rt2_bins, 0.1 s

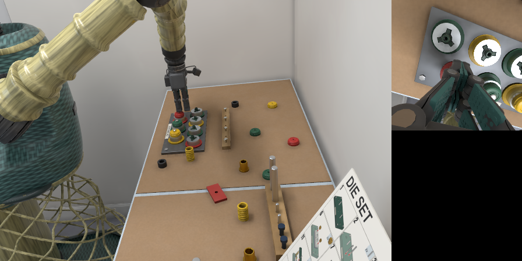R 565 83 70, 0 0 -100, -20 -98 0, 0. Base. Camera 447 -1187 676, 10 87 -49, 97 -19 -13

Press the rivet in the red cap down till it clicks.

0 129 128 125 128 128 128 255 128 128 128
